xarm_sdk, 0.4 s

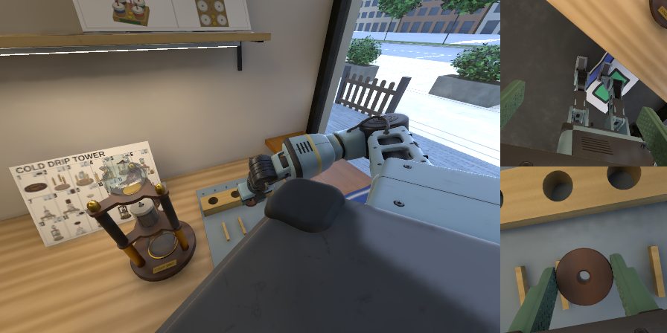R 384 -413 126, 34 -15 -93, -42 -91 0, 51. L 328 159 468, 0 0 -100, 0 -100 0, 110. Base. Head -50 38. Camera 97 -66 634, 51 -60 -62, -77 -64 0
right.set_servo_cartesian([384.4, -412.8, 126.1, -179.8, -22.0, -24.8])
right.set_gripper_position(393)
left.set_servo_cartesian([328.4, 159.2, 468.3, 180.0, 0.1, 0.0])
left.set_gripper_position(850)
base.move(0.0, 0.0, 0.0)
head.move(-50.1, 38.0)

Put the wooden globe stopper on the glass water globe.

right.set_servo_cartesian([404.8, -369.8, 216.2, -179.8, -22.0, -21.4])
right.set_gripper_position(322)
left.set_servo_cartesian([328.6, 159.3, 468.5, 180.0, 0.1, 0.0])
head.move(-50.1, 37.9)
